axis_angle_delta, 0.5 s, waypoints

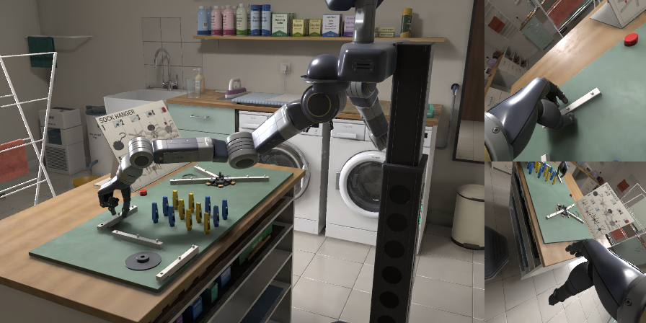R 270 -401 172, 0 0 -100, 71 71 0, 96, tips 15 -12 123, 21 106 124, 4 106 125, -13 107 122, -28 104 102. L 656 394 42, 0 0 -100, -100 1 0, 12, tips 15 -28 125, 15 -67 125, 6 -43 74, -9 -40 66, -21 -39 60. Base. Camera -248 1390 603, 42 -86 -30, -90 -43 -1

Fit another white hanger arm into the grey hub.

right position: 0.0 0.0 0.0
left position: 0.0 0.0 -1.0; gripper: 0.0; thumb: -0.1 -0.9 0.0; index: 0.0 0.9 0.1; middle: 0.0 0.0 0.0; ring: 0.0 0.0 0.0; little: -0.1 -0.1 -0.1
base: 0.0 0.0 0.0
